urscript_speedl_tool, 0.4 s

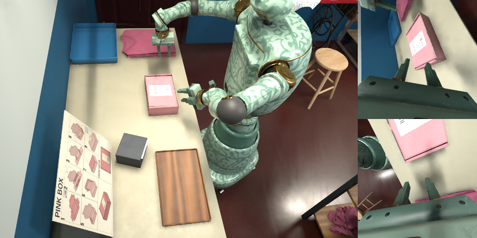R 17 970 1173, 13 99 -8, -99 13 -2, 40. L 109 965 883, -62 57 54, 45 82 -35, 40. Base. Camera 1123, 8 79 61, 100 -10 0

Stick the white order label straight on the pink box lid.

halt
